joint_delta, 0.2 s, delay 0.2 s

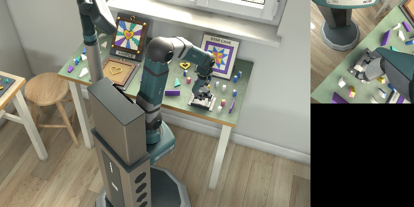R joints -2 4 129 47 -118, 410 -23 836, 30 -52 -80, -40 69 -60, 1, tips 20 34 123, 19 59 109, 6 40 64. Torso joints 468. Base. Camera -520 -737 2108, 42 51 -75, 76 -64 0

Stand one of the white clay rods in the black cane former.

R500523511466500499t500504499i500498499m500500500
